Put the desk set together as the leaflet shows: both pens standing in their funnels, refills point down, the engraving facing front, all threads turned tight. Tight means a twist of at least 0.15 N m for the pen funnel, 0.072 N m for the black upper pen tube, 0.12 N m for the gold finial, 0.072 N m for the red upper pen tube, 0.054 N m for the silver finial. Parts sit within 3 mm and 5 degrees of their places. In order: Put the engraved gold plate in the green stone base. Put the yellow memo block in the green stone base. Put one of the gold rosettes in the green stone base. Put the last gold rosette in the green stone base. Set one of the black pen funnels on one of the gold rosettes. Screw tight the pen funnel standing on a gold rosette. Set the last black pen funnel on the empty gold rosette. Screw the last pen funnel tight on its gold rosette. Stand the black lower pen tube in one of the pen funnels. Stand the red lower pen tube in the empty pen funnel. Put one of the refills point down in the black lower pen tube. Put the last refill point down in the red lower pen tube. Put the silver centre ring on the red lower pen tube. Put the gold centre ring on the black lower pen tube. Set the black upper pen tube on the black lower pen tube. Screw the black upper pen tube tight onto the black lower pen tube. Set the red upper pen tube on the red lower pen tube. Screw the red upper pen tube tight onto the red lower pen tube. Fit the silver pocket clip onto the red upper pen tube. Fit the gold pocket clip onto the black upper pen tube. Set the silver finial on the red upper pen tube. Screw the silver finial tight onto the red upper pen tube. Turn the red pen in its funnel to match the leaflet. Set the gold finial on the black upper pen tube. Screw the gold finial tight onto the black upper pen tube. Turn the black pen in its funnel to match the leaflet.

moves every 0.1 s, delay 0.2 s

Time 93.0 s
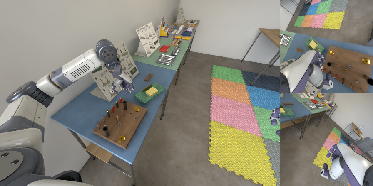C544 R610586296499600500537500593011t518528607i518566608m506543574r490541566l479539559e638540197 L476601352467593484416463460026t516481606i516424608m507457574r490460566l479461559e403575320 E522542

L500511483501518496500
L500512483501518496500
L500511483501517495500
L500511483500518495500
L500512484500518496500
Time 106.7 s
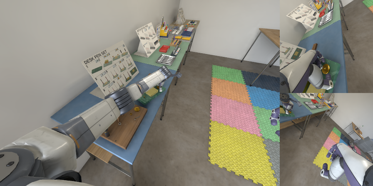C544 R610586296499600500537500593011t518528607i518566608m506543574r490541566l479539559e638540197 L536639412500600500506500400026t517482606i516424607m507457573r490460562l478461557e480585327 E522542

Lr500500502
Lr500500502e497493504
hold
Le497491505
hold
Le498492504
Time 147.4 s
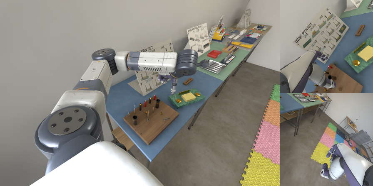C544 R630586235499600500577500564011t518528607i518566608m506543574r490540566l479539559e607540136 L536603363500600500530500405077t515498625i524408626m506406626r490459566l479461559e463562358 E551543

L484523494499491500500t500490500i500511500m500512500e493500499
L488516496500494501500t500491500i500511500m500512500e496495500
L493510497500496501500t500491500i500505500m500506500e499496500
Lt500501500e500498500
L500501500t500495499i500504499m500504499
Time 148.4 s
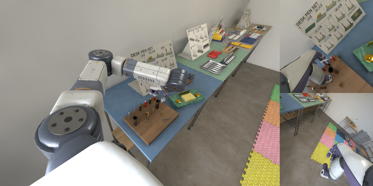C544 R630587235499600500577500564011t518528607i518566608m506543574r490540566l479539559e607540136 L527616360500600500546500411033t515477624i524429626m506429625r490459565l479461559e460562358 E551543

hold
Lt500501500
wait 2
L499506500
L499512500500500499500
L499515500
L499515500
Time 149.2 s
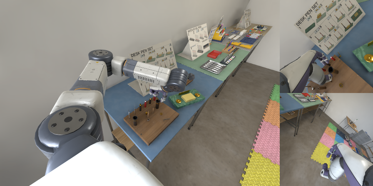C544 R630587235499600500577500564011t518528607i518566608m506543574r490540566l479539559e607540136 L527618360500600500546500411036t515479624i524428626m506427625r490460566l479461559e459563358 E551543

L500515500
L500515500
L500513500
L500510500
L500506500
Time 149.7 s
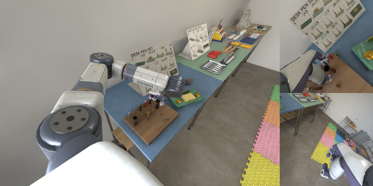C544 R630587235499600500577500564011t518528607i518566608m506543574r490540566l479539559e607540136 L527626360500600500546500411036t515479624i524428626m506427625r490460566l479461559e459566357 E551543

hold
hold
Lt500494500i500507500m500506500
Lt500488500i500513500m500512500
Li500513500m500512500
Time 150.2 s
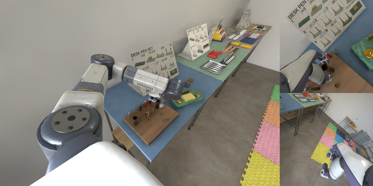C544 R630587235499600500577500564011t518528607i518566608m506543574r490540566l479539559e607540136 L527628360501600500546500411036t515479624i524428626m506428625r490460566l479461559e460567357 E551543

Lt500490500i500506500m500505500
Lt500501500
Lt501493497i499504498m500503498r500500499l500500499
Lt502487495i498509497m499508496r500500497l500500497
Lt502480493i498510496m499510496l501500497
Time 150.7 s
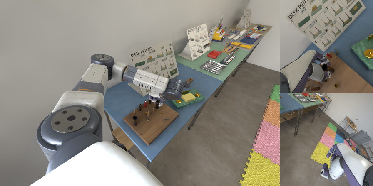C544 R630587235499600500577500564011t518528607i518566608m506543574r490540566l479539559e607540136 L527628360501600500546500411017t515470625i524439626m506437625r490460566l479461559e460567357 E551543

Lt502482494r500500497
Lt501488497i499507498m500506498r500500497l501499498
Ll501499498
Lr500500497l500500498
Li499506498r500500497l500500498
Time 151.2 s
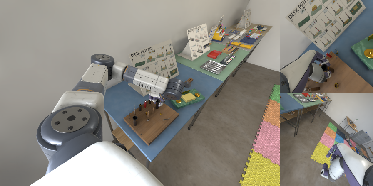C544 R630587235499600500577500564011t518528607i518566608m506543574r490540566l479539559e607540136 L527628360501600500546500411015t515469624i524440625m506438625r490460562l479460556e460567357 E551543

L501498500
L503489501r500499497l500499498
L507480503
L519482507500503500500
L533489512500507500500r500499498l500499499e525494502
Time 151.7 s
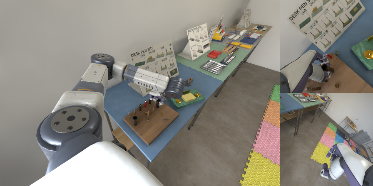C544 R630587235499600500577500564011t518528607i518566608m506543574r490540566l479539559e607540136 L528624360501600500546500411015t515469624i524440625m506438625r490459558l479460552e461566357 E551543

L543495517500508500500e534495501
L548499519500508500500t501486496l500499499e535497500
L549501518500509500500t502484495i498507498m500507497r499498499
L549500518501509500500t502482494i498508497m500508497
L550499519501509499500i498509497
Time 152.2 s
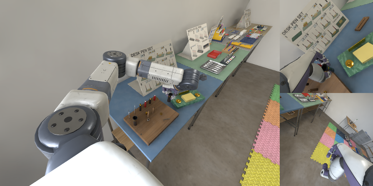C544 R630587235499600500577500564011t518528607i518566608m506543574r490540566l479539559e607540136 L550621369500600499533499406014t515469624i524440625m506438625r490458556l478458551e477564358 E551543

L550500519501508499500t502482494
L550501519501508499500m500509496e538497490
L550501519500509499500
L549500519500509499500
L547500518501508499500
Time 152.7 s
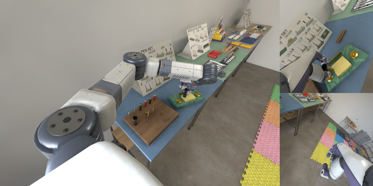C544 R630587235499600500577500564011t518528607i518566608m506543574r490540566l479539559e607540136 L574621378500600499520499402014t515468624i523440625m507438625r490457556l478458551e495563354 E551543

L540501515501507499500
L533501513501506499500
L525500510501505499500
L517500506
L508501503
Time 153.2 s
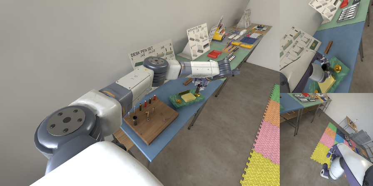C544 R630586235499600500577500564011t518528607i518566608m506543574r490540566l479539559e607540136 L596621387500600499506499400014t515468624i523440625m507438625r490457556l478458551e515564345 E551543

L502501501500501500500
hold
hold
hold
hold
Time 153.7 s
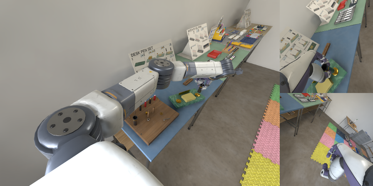C544 R630586235499600500577500564011t518528607i518566608m506543574r490540566l479539559e607540136 L599621388500600499504499400014t515468624i523440625m507438625r490457556l478458551e520564341 E551543

hold
L501504500502500500500
L501508500504500501500
L501509499
L500507500e501499499
L500505500e501499499
L500503500
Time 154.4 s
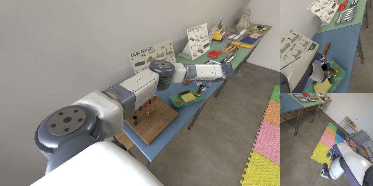C544 R630586235499600500577500564011t518528607i518566608m506543574r490540566l479539559e607540136 L600624388499600503504503400014t515468624i523440625m507438625r490457556l478458551e520565341 E551543

L500503499
L500503500
L500503500
L500502500
hold
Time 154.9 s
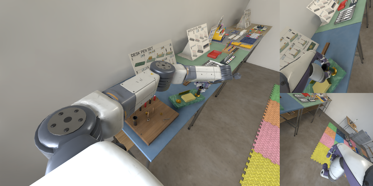C544 R630587235499600500577500564011t518528607i518566608m506543574r490540566l479539559e607540136 L600626388500600503504503400014t515468624i523440625m507438625r490457556l478458551e521566340 E551543

hold
L500500500500519500500
L499501500500538500500
L497500500500546500500e456497527
L498499500500547499500
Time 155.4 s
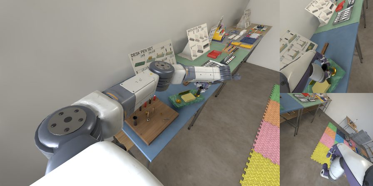C544 R630587235499600500577500564011t518528607i518566608m506543574r490540566l479539559e607540136 L599627388500600503486503401014t515468624i523440625m507438625r490457556l478458551e512567346 E551543

L499499500500545499500
L499499500500543500500e478500509
L499499500500540500500
L499499501500537499500
L499499501499535499500
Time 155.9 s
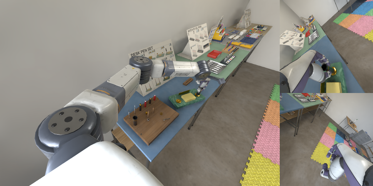C544 R630587235499600500577500564011t518528607i518566608m506543574r490540566l479539559e607540136 L599627388501600502417502444014t515468624i523440625m507438625r490457556l478458551e499567352 E551543

L499499501500535500500
L499499501500535500500
L499499501500529499500t501489497i499505499m499506498
L499499500500516499500t500498500i500501500m500501500
Lt500502500i500498500m500498500
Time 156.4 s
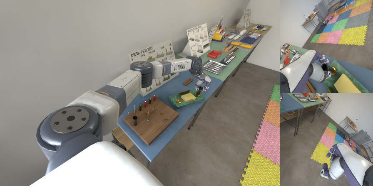C544 R630587235499600500577500564011t518528607i518566608m506543574r490540566l479539559e607540136 L599627388502600501400502504014t516468624i523440625m507438625r490457556l478458551e506572348 E551543

L500499501499499500500t499504500i500497500m501496500
Lt499506499i500493499m500495499r500501501l500501501
L500499500500499502500t499506500i500493499m500495500r500501502l500500503
L500499500500494503500t500503500i500495499m499497500r500502506l500501503
L500500500500481502500i500499500r500501504l501502506e482494510
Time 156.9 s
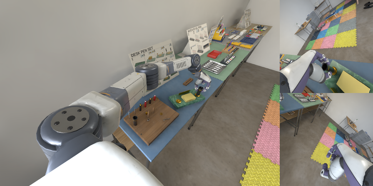C544 R630587235499600500577500564011t518528607i518566608m506543574r490540566l479539559e607540136 L599626388503600500401503512024t515473624i524434625m507434625r490457556l478459551e509571347 E551543

L500500500500469501500r500502506
L499500499500465500500r500501505l500500503
L501500498500465499500l500500502
L501500498500465499500e496495503
L502500499500463500500r500500501e504507497
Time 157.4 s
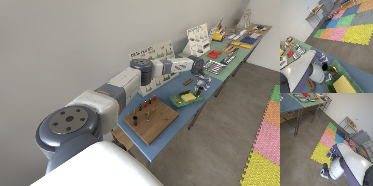C544 R630587235499600500577500564011t518528607i518566608m506543574r490540566l479539559e607540136 L599626388500600500406500467029t515475624i524432625m506431625r490460564l478460558e500567352 E551543

L501501500500457500500l501500501e514515492
L501501500500452500500
L502500500500449500500
L502499500500449500500
L501499500500454500500
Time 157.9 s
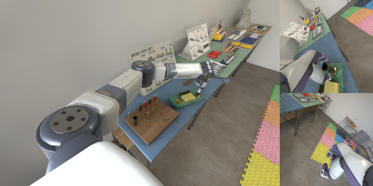C544 R630587235500600500577500564011t518528607i518566608m506543574r490540566l479539559e607540136 L599627388500600500456500410029t515475624i524432625m506431625r490460566l479461559e509571347 E551543

L501500500500458500500
L500501499499471501500
hold
L499500500500497501500
hold
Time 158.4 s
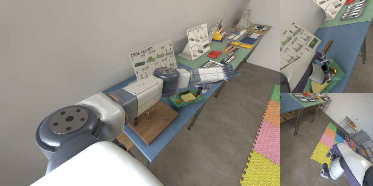C544 R630587235499600500577500564011t518528607i518566608m506543574r490540566l479539559e607540136 L600626388501600500523500403029t515475624i524432625m506431625r490460566l479461559e527570334 E551543

hold
L500501499
hold
hold
L500500499t500499500i500502500m500502500
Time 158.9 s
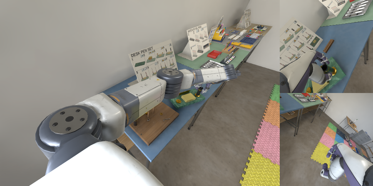C544 R630587235499600500577500564011t518528607i518566608m506543574r490540566l479539559e607540136 L600626388500600501524501403029t515475624i524432625m506431625r490460566l479461559e528570334 E551543

L501500499499500500500t500490500i500509500m500505500
L501500499499501500500i500504500
Lt500497500i500505500m500505500
L501500499500501500500t500497501i499500500m500500499
L501500499500504500500t500496499i499505499m500504498
L501500499500518500500t501487496i499508498m500507497r500500497l500500498e477498521
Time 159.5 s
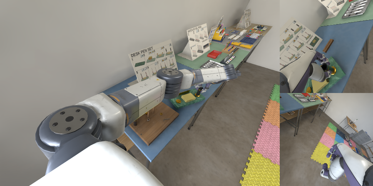C544 R630587235499600500577500564011t518528607i518566608m506543574r490540566l479539559e607540136 L600626388500600500524500403018t515468624i524437626m506435626r490460566l479461559e528570333 E551543

L499500500500533500500t502482493i499511496m500511496
L498500500500543500500t501487495i499508498m500510497r500500497l501500497
L498500500499548499500t500489496i499506498m500508497r500500497
L499499500499549499500t500487495i499507498m500508497l501499498
L499499500500548499500t500485495i499508498m500509497r500500497l500500498e468501515
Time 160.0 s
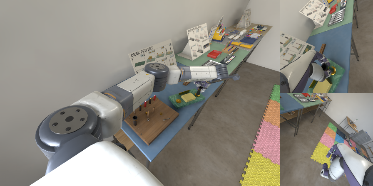C544 R630587235499600500577500564011t518528607i518566608m506543574r490540566l479539559e607540136 L600626387499600500472500404013t516466624i524439625m506436625r490460563l479460557e509570347 E551543

L499499500500545499500t500483494i498509497m500510496r500500497l500500498e479497510
L499499500500541499500l500500498
L499499501500537499500r500499497l500499498
L500499501500536499500l500499498
L500499501500536500500
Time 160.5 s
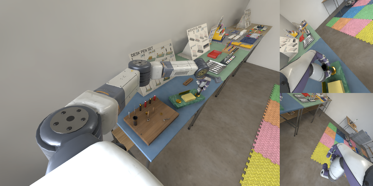C544 R630587235499600500577500564011t518528607i518566608m506543574r490540566l479539559e607540136 L599626387499600500413500450013t516466624i524440625m507436625r490460559l479460554e500570351 E551543

L500499502500536500500
L500499501500529499500t499490497i499504499m500505498
Lt499499500i500501500m499500500
L500499500500504500500t499502500i500498500m500497500
Lt499503500i500496500m500495500
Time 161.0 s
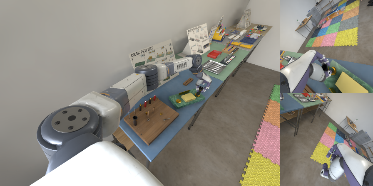C544 R630587235499600500577500564011t518528607i518566608m506543574r490540566l479539559e607540136 L599626388501600500401501513014t517467624i523440625m507437625r490459557l478459552e510573346 E551543

L500500501500492501500t499505500i500493500m501494500r500500502l500500502
L501500501500478501500t498506500m500497500r500501504l500500503
L500501500500468500500l500501503e469497515
L499501498500465500500t499502500r500500506l501502503
L500501498500464500500l501502503e485496506
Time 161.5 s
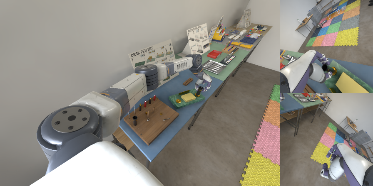C544 R630587235499600500577500564011t518528607i518566608m506543574r490540566l479539559e607540136 L599626388500600500400500493027t516474624i523433625m507431625r490460560l478459554e503572350 E551543

L502500498500463500500l501501504e496506500
L501501499499459500500r500500502e506514495
L501500500500453500500t500499500i500502500
L501500501500448500500t500495500i500505500m500510500
L502499500500448500500i500505500
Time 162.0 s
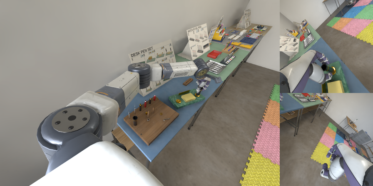C544 R630587235499600500577500564011t518528607i518566608m506543574r490540566l479539559e607540136 L599627387500600499429499429028t515475624i523432626m506431625r490460565l479461559e502575349 E551543

L502500500500451501500t500495500i500506500m500505500
L502500499500455501500t500496500i500505500m500499499
L500501498500461501500t500496500
L499500498500476501500t500499500i500501500m500503499
L499500499499494501500t501493498i499504499m499509498r500500499l500500499
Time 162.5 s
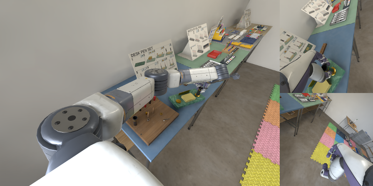C544 R630587235499600500577500564011t518528607i518566608m506543574r490540566l479539559e607540136 L600626388501600500510500400017t515469624i524440626m507435626r490460566l479461559e524573336 E551543

L499501499499515501500t501487495i499508497m499513496r500500497l500500498
L498501499499532501500t502482493i498510496m499514495l501500497
L497500498500541501500r500500497e455506532
L498500498500547500500t499482494i498509497r500500497l501499497
L498500499499551500500r500500497
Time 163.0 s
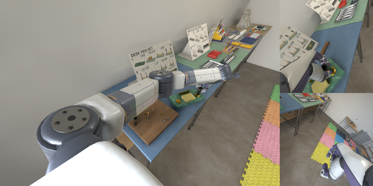C544 R630587235499600500577500564011t518528607i518566608m506543574r490540566l479539559e607540135 L600627388500600500492500400013t518467624i524441625m506437626r490460563l479461557e515575343 E551543

L498500499499551500500t497483494r500500497l500500498
L498500500499548500500r500500497l500500498e478496511
L498500500499544499500
L498500501499540499500
L498500501499539499500t497483494r499499498l500499499
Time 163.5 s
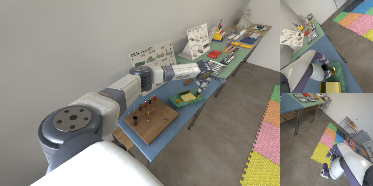C544 R630587235499600500577500564011t518528607i518566608m506543574r490540566l479539559e607540136 L599627387499600500417499444013t517466624i523441625m506437626r491460559l479461553e500575350 E551543

L499500502500539500500
L499500502500537500500t497485495i499508497m500510496r500499499
L500500502499525499500t498494498i500503499m500504499
L500500501t500501500i500499500m500499500r501501501l500501501
Lt500502500i500496500m500497500r500501501
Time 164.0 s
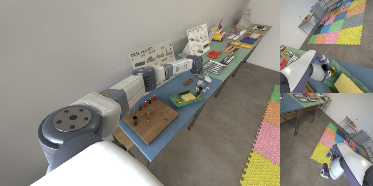C544 R630587235499600500577500564011t518528607i518566608m506543574r490540566l479539559e607540136 L599627388499600500400499509013t517467624i523441625m506437626r490459557l479459552e510574346 E551543

L500500501500498500500t500504500i499495500m500495500
L500500501500487500500t498506500i500491500m500494500r500500503l500500502
L500500500500473500500t498506500m500497500r500500504l500500503
L500500499500465500500t498503500i500496500r500501503
L501500498500461500500r499499504e482506506
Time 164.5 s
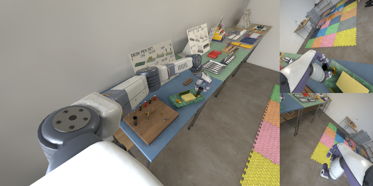C544 R630587235499600500577500564011t518528607i518566608m506543574r490540566l479539559e607540136 L599627388500600500400500505023t517471624i523436625m506432626r491460559l478460553e508575347 E551543

L501500498499461500500r499499504l500500502e493512499
L502501499499457500500e505520491
L502500500500453500500r500500502
L501501500500449500500t499491500i501505500m500506499l501500503
L501500500500448501500
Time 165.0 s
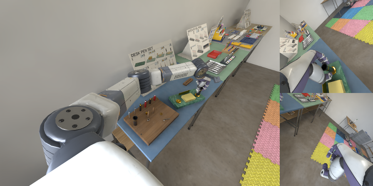C544 R630587235499600500577500564011t518528607i518566608m506543574r490540566l479539559e607540136 L599627387500600499427499432028t516475624i523431625m506431626r490460565l478460557e503582347 E551543

L501500500500449501500t500496500i500505500m500506500
L502500500500454501500t500499500i500505500m500501500
L501500499500459501500i500501500
L500500498500473501500t501490498i499503499m500504498r500500499l500500499
Lt502483495i499506498m499509497r500500497l500500497
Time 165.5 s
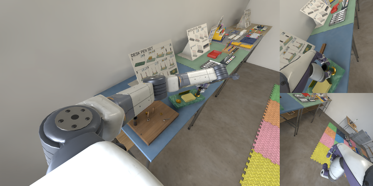C544 R630587235499600500577500564011t518528607i518566608m506543574r490540566l479539559e607540136 L600627388501600500507500400018t514469624i524438625m506435626r490460566l479461560e524578334 E551543

L499501499499511501500t502482494i499507497m499511496
L498501500500529501500t502486495r500500497
L498500500500540500500t501484495i499508498m500512496r500500497l501499498
L498500500499547500500t500482494i498508498l501499498
L498501500499550500500m500511496r500500497l501499498e458506523
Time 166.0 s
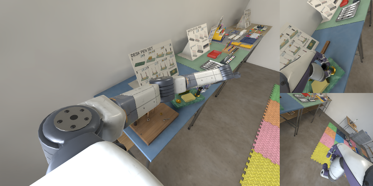C544 R630587235499600500577500564011t518528607i518566608m506543574r490540566l479539559e607540136 L600627388500600500495500400014t516466624i524439624m505435626r490460563l479460557e516582340 E551543

L498501500500551500500t499482493r500500497l500500498
L498501500500550499500l500500498
L499500501499546499500r500499497l500500498e485495508
L499500501499542499500
L500500501500540499500t499482493l500499498
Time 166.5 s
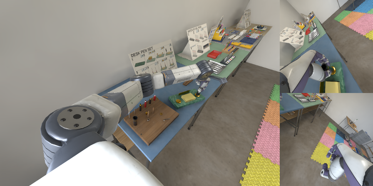C544 R630587235499600500577500564011t518528607i518566608m506543574r490540566l479539559e607540136 L599627387500600500418500442013t516466624i523440625m505436626r490460559l479459554e501582348 E551543

L500500502500539499500
L500500502500538500500t498482493r500499499
L501500501500526499500
L501500501499512499500
Li499507498r499498499
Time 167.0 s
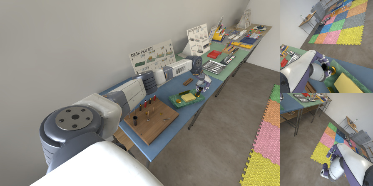C544 R630587235500600500577500564011t518528607i518566608m506543574r490540566l479539559e607540136 L599627388499600500400499503013t516466624i523440625m505436626r490459557l478459551e508579346 E551543

hold
L501500500t497483494i499506498m500509496
L501500500500499500500t499492498i499503499m500504499r500501500
Lt500501500i500499500m500499500
L501500500500499500500t500503500i500497500m500497500
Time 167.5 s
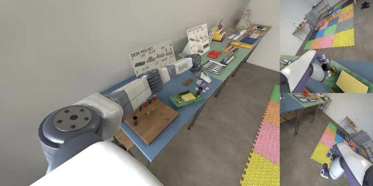C544 R630587235499600500577500564011t518528607i518566608m506543574r490540566l479539559e607540136 L599627388500600500401500514013t516467624i524440625m505436626r490457556l478458551e512577344 E551543

L501500501500498500500t500504500i500495500m500496500
L501501501500488500500t499506500i500493500m500495500r500501503l500501501
L500501500499473500500t499506500m501497500r500501504l500501503
L499501498499464500500t499503500m501499499r500501508l500501503e473518508
L500500498500459500500l501502506e485523499
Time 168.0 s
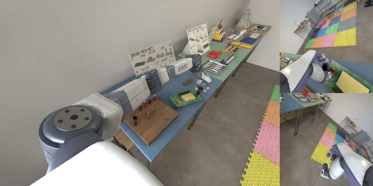C544 R630587235499600500577500564011t518528607i518566608m506543574r490540566l479539559e607540136 L599627388500600500400500500025t516473624i524434625m505431626r490459557l478459552e505580346 E551543

L502500498500456500500l500500503e500527489
L503500499500452500500r500500502l500500503
L502500500500450500500t500497500i500502500m500502500r500500502l501500503
L501500500500448500500t500495500i500509500m500510500
L501500500500447501500i500507500l501501502
